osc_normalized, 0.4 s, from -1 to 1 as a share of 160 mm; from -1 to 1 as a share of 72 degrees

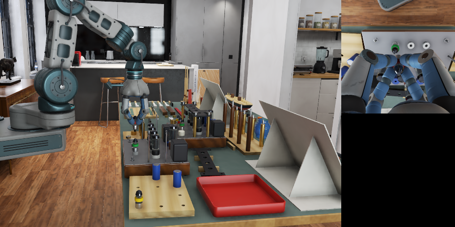R 406 -139 191, 0 -1 -100, 93 38 0, 16, tips 0 -16 156, 17 0 157, 0 19 157, -17 0 157. Base. Camera -113 -1197 470, 53 82 -21, 84 -54 2

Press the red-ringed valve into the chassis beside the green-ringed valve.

[0.090, 0.199, -0.355, 0.000, 0.000, 0.000, 0.98, 0.000, 0.000, 0.000, 0.000, 0.000, 0.000, 0.000, 0.000, 0.000, 0.000, 0.000, 0.000, 0.000, 0.000, 0.000]
